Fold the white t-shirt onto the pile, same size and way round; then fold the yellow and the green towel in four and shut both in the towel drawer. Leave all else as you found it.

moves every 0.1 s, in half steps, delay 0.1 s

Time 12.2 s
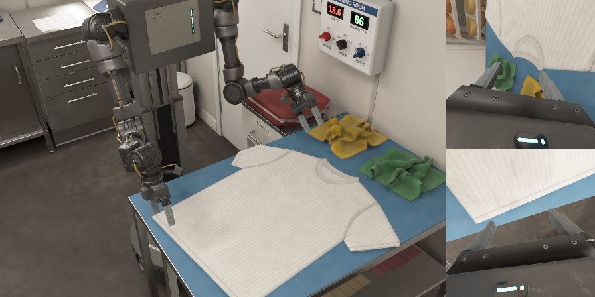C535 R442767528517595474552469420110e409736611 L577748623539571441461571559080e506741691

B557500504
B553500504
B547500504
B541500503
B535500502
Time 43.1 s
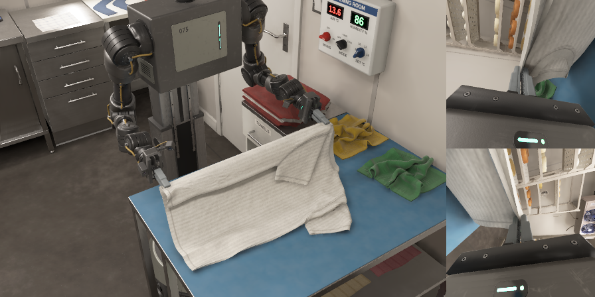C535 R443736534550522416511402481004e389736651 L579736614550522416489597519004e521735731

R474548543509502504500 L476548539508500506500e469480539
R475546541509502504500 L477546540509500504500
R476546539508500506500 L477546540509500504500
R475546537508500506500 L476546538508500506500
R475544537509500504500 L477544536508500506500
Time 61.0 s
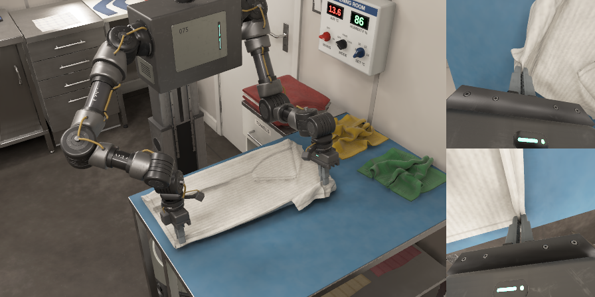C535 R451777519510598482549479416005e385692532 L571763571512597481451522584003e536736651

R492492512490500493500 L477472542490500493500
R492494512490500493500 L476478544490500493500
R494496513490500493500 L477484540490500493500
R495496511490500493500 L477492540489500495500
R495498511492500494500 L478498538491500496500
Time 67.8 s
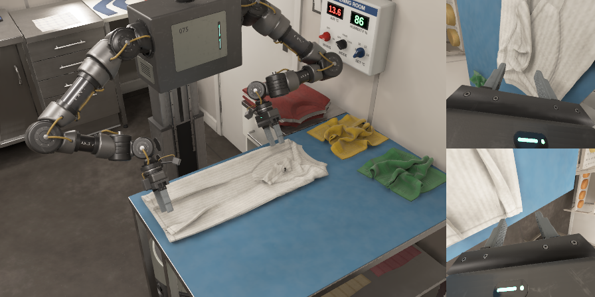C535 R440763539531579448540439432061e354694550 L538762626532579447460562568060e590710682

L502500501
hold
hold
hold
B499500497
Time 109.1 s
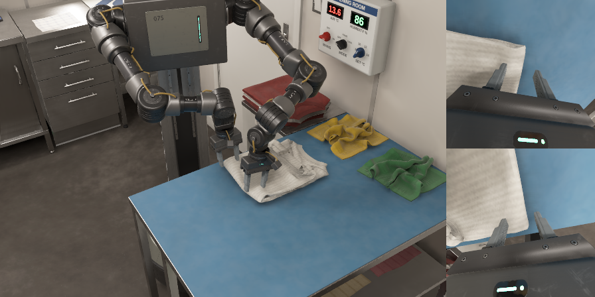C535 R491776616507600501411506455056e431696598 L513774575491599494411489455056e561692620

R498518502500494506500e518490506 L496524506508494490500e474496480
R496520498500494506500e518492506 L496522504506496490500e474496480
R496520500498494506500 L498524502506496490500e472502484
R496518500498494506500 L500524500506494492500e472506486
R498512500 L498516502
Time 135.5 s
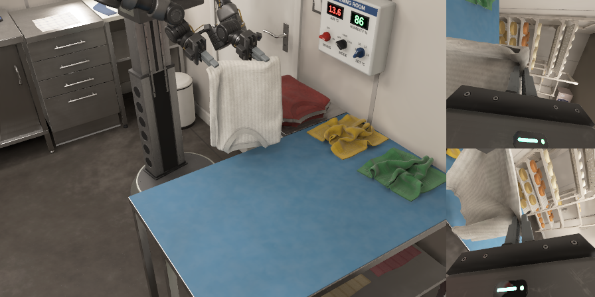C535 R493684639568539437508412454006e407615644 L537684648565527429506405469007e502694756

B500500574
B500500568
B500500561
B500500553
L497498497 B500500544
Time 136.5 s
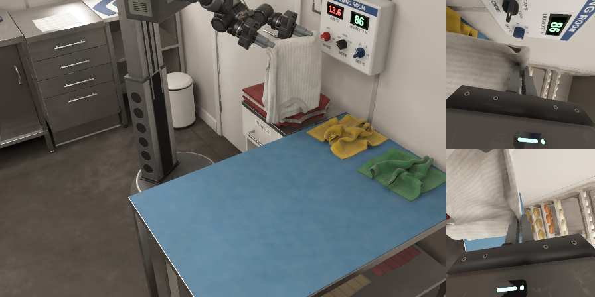C535 R536684672584539462523411459006e454615649 L576684695584527453516405473007e508694785

hold
hold
hold
hold
hold
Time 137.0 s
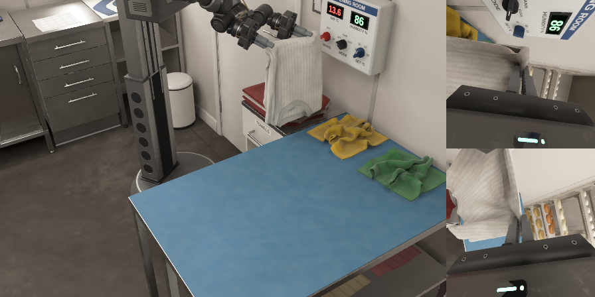C535 R536684672584539462523411459006e453615649 L576684694584527453516405473007e508694785

R497500500
hold
hold
hold
hold
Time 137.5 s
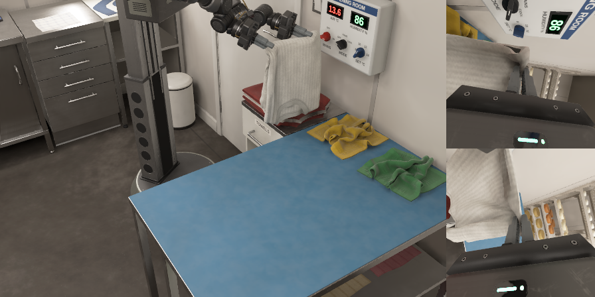C535 R536684672584539462523411459006e453615649 L575684694584527453516405473007e508694785

hold
R500498500
hold
hold
hold
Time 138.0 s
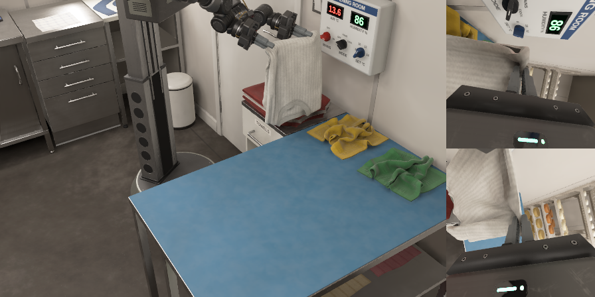C535 R536684672584539462523412459006e453615649 L575684694584527453516405473007e508694785

hold
hold
hold
hold
hold
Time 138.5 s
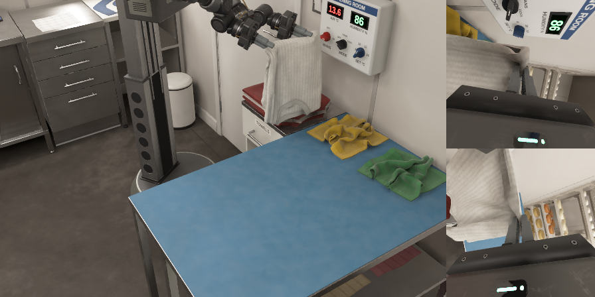C535 R536684672584539462523411459006e453615649 L575684694584527453516405473007e508694785

hold
hold
hold
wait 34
R507502502500504503500 L506500501
R514504502499508506500 L514502502499498498500
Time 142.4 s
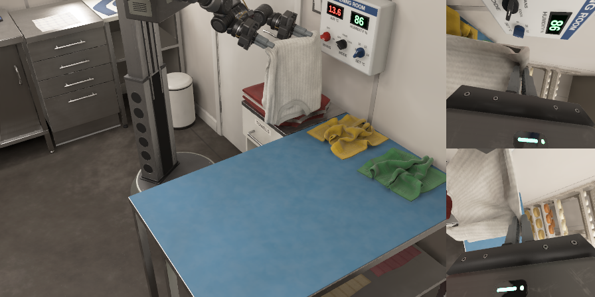C535 R536684672584539462523411459006e453615649 L575684694584527453516405473007e508694785

R518508504501510507500 L518506504499496498500
R518510504502510509500 L518508504500496500500
R517510502499510508500 L515508503
R516510500499510508500 L514508502500498500500
R513514500501510507500 L514510502502498499500
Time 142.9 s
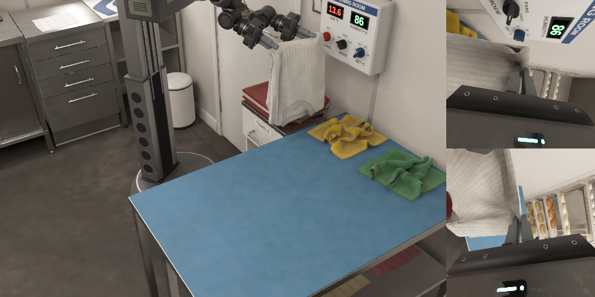C535 R541686672578544456525413457006e463617657 L580686695585527455516405473007e509693785

R514514502501510507500 L514510502502498499500
R514516502501510507500 L514512502499498498500
R514518502501510507500 L512514503499496498500
R513518500501510507500 L512516503
R511518501499510508500 L511516501
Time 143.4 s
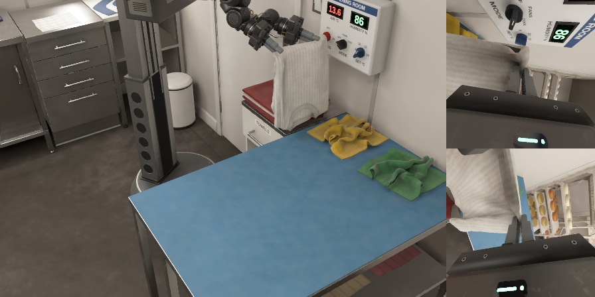C535 R545691673570550448527415454006e472620665 L583689695586526457515405474007e508693784

R510520503499510508500e525506532 L511516501502498499500
R510520503501510507500e523498533 L511516501
R510522500501508507500e522496531 L511518501500498500500
R510526500e518504524 L510524503
R508532501500504503500 L507528499
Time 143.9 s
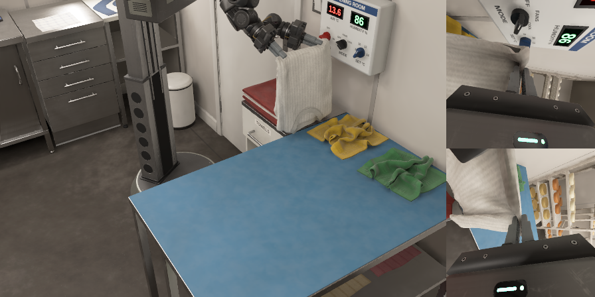C535 R548696673562554443528417452006e478621673 L587694695587526458516405473007e508693784

R507536499501504504500 L509532498
R509538498501504504500 L509534498
R507540499e508538504 L507538499
R508538501500504503500e508540507 L507536502
R507536502501504504500e507532509 L507532502e501500502
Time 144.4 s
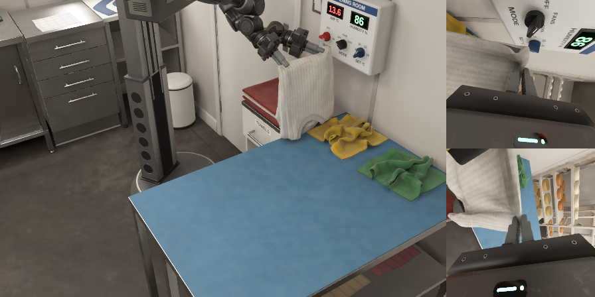C535 R550707672558556441529418451006e480630675 L589703695587526459516405473007e507693784

R507528502501504504500 L506524501
R508524504 L505520503
R512516506 L506514505
R512514506 L506512505
R513510507 L508508507
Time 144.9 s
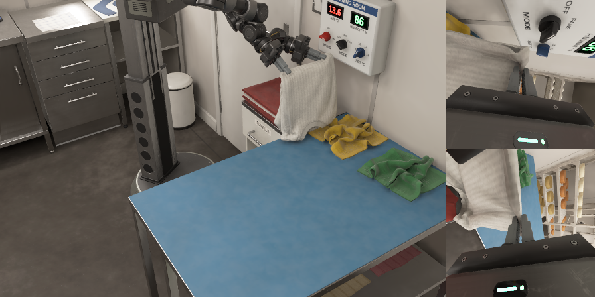C535 R553713673556558441530419450006e482634678 L592710696587526459516405473007e507694784

R515508509 L509506508
R514508512 L510506510
R516508510 L510506510
R517506512 L511504511
R517504512 L514502512
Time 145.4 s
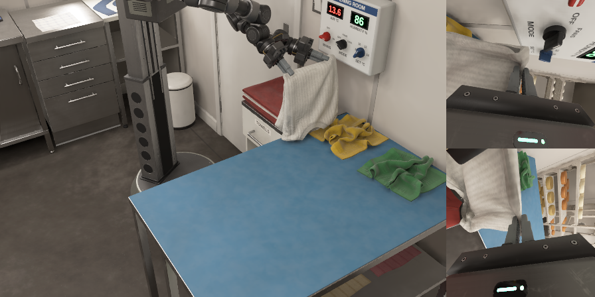C535 R556715676556558441530419450006e483636681 L595712698587526459515405473007e508694785

R517502515 L513500513
R517502515 L513500513
R510500510 L507498509
hold
hold
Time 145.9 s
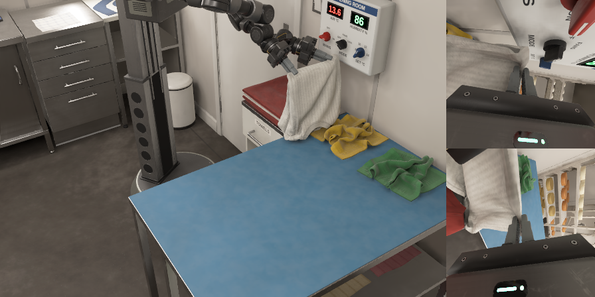C535 R560716679556558441530419450006e485638685 L599713702587526459516405473007e510694788

hold
hold
hold
hold
hold
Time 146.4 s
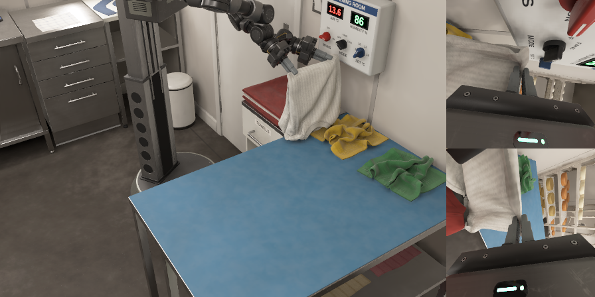C535 R560716679556558441530419450006e485638685 L599713702587526459516405473007e510694788

hold
hold
R498506501502498499500 L494502502
R497510505503492495500 L492508506
R496514508504490492500 L492512509499500498500
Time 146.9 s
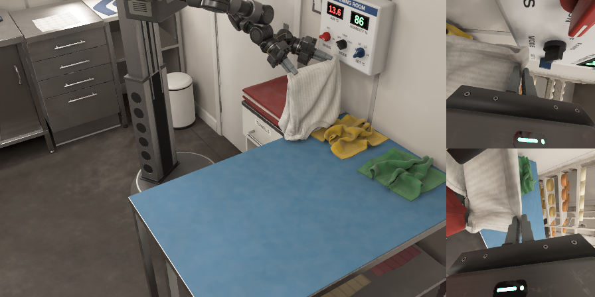C535 R559717680559557443530419449006e484638683 L598714702587526459516405473007e510695788

R494514512504488492500 L493514513
R493516513505488494500e491496482 L493514513
R494514515505488494500 L492518516498500501500
R494516518507486492500 L492518516497500500500
R492518519507486492500e483508472 L492520519
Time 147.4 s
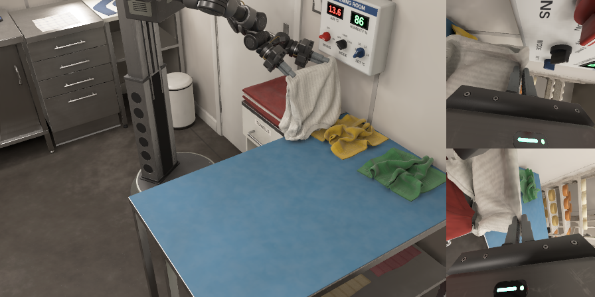C535 R558721683568555451529419449006e482638679 L596717705587525458515405474007e509699791

R493520521505490494500e487518480 L492522519
R493522523505494496500e491524489 L494522522500498500500
R495522529503494498500e494528495 L497526528502496499500
R496526534503494498500e495532497 L499530534
R500526536505494496500e498526501 L498528537499498498500
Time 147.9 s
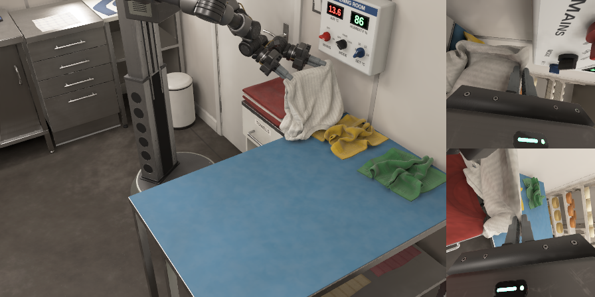C535 R557727690574554459530420448006e479645675 L595725712588525460515404474007e506705797

R500528538506494498500 L500528538499498498500
R500524538504494499500 L500528538500496500500e501516530
R498524537503494498500 L501526537e501514530
R500520536504494499500 L503522536503498500500e501514530
R500518536506496501500 L503522536504498502500
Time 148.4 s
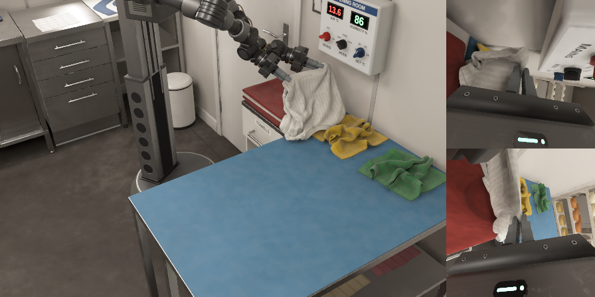C535 R557734699577554465531422446006e481649679 L595732722589525461515405474007e506709806

R503516536506498501500 L503520536507498502500
R503516536506498501500 L503518536
R503516536506498501500 L503518536504498502500
R500514536506498501500 L501518534505498503500
R496516534506498501500e506510518 L497516532507498502500
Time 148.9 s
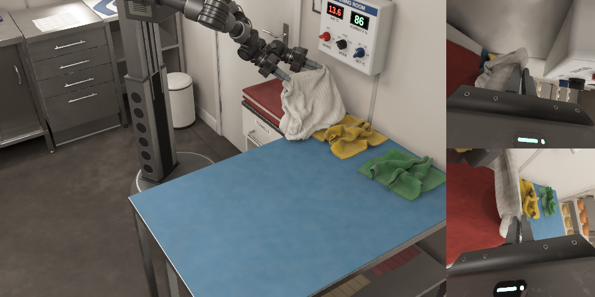C535 R557739709577556469532424443006e482654684 L596737731589528464518406470007e506712813

R492516529504498502500 L492518532507500502500
R488516530505498503500 L488518530505500503500
R485516529505500503500 L485518529506500505500
R482516529505500503500 L483518526508502507500
R482516529506500505500 L484518528509502505500
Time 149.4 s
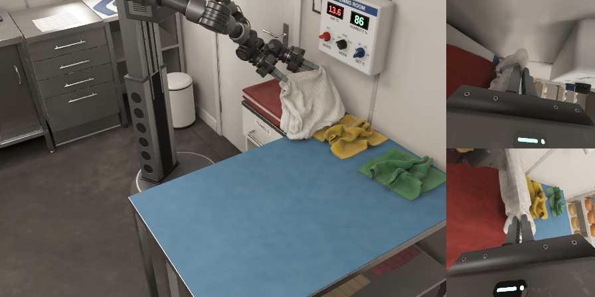C535 R554743717576559472534428440006e483658687 L592742739587534465521409464007e504716821

R482516529506502505500 L482520529508502504500e497508532
R482518529505502503500 L482520529507500505500e499506534
R482516532505500503500 L482518532508500507500e496508531
R482516532507500505500 L482518532508502507500
R481516530507500505500 L481518530508502504500
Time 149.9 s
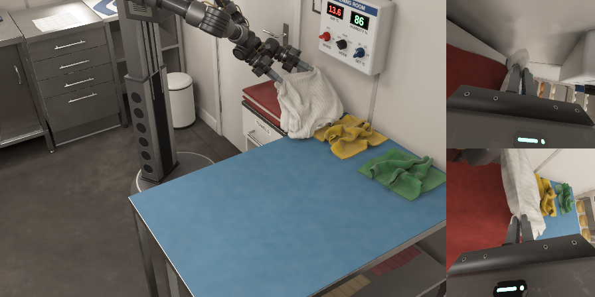C535 R550747724573564475537433436006e482663689 L587747747585541466525413458007e503718830

R481518530505500503500e500518516 L481518530508502504500
R480518533505500503500e501516517 L481520530508502507500
R480516533506502505500e498520517 L482518532508502507500
R477518533506502505500 L480520533508500507500
R479516532505500503500 L481518530507500505500
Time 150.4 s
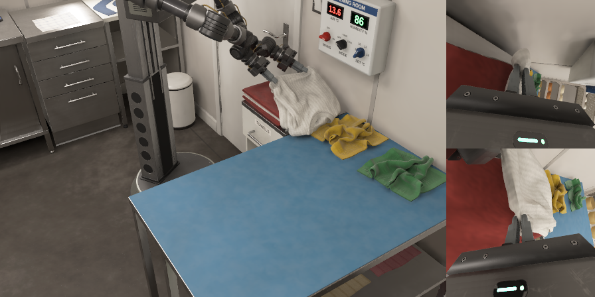C535 R545752733570568477538437432006e482669693 L582752755582548468529418451007e500720838

R488510520504500502500 L488510520
L495502506503500500500
hold
hold
L500500500
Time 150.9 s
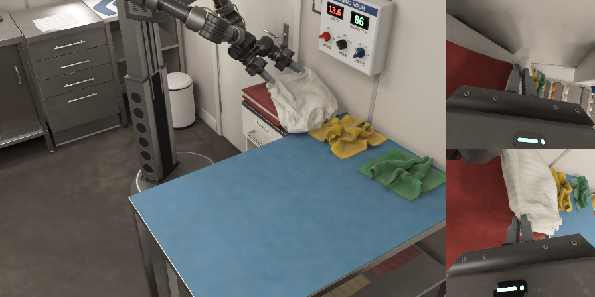C535 R543754735569569478539439431006e481670694 L581753757581549469530419449007e499720840

hold
R498498501
hold
hold
hold
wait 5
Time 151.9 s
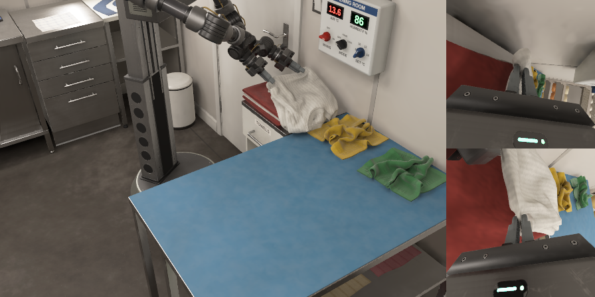C535 R543754735569569478539439431006e481670694 L581753758581549469530419449007e499720840

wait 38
R497500502 L500502503
R490506513501500502500 L494508512502502503500
R483514524502500503500 L487514525504502505500
R479518529504500505500 L483516531504502505500
R478516530504500505500 L483518531505504506500
R479514529502500503500 L485516529507504505500e499498534
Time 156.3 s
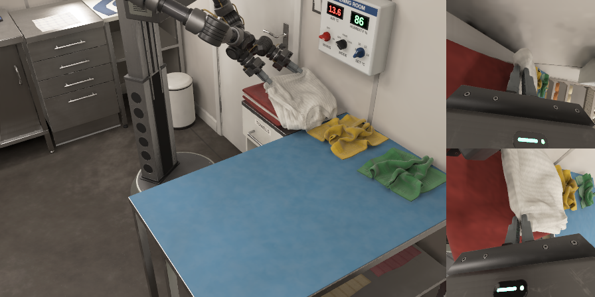C535 R540756740568571479540441430006e480674696 L578756762579553469531421447007e498721844

R481516528502500503500 L484516528506502505500e499498531
R481516525504500505500 L484516528505502506500
R481514525504500505500e498512514 L484516525504502505500
R481512525504500505500e500510516 L484516525504502505500
R481512525504500505500 L484512525504502505500
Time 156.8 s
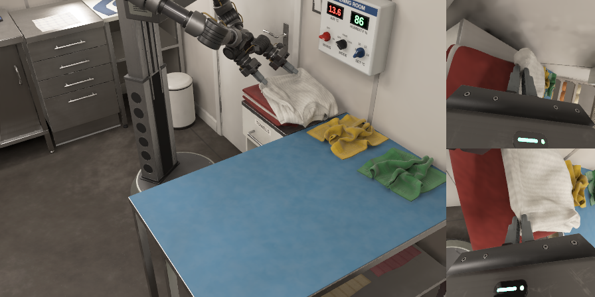C535 R535760747565573481542444428006e479678700 L574761769576558469534425442007e497720852

R480514523504500505500 L486512524505502506500
R482512522504502505500 L484512522505502506500
R482510522 L483512521504502505500
R482512522504500505500 L483512521504504505500
R483510521504500505500 L483510521504504505500
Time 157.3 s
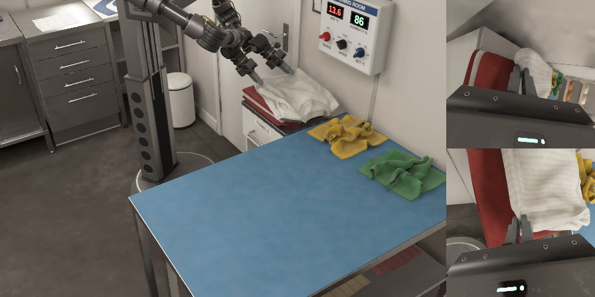C535 R530764753562576482543448427006e478683704 L569764776571563470536430439007e494720859

R485510519504502505500 L485508519504502505500
R489506511 L491506512
R495502504
L500502500503500500500
hold
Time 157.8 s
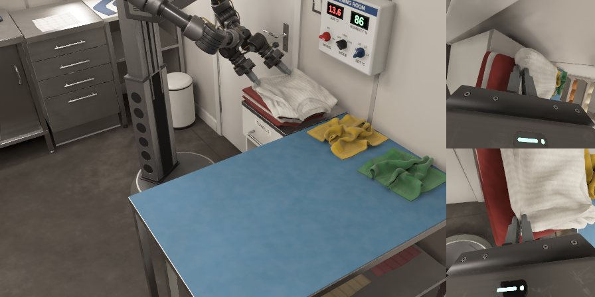C535 R528765756560578483544450425007e477686706 L567766778570565470537432437007e493720862

hold
hold
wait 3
R492502503 L492500503
R488504507501500502500 L487502505500502503500
R483506508 L485504507
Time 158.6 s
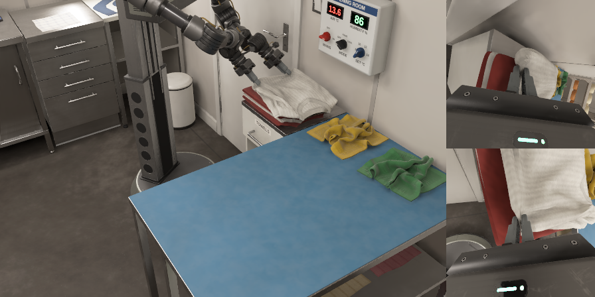C535 R527766756560578483544450426007e476686706 L566766779570565470537432437007e492720863

R483504508501502504500 L485502507500502503500e500496513
R485504507 L484504505501502504500
R485506507 L487504505
R485506507500500503500 L487504505
R485504507498502501500 L485504504
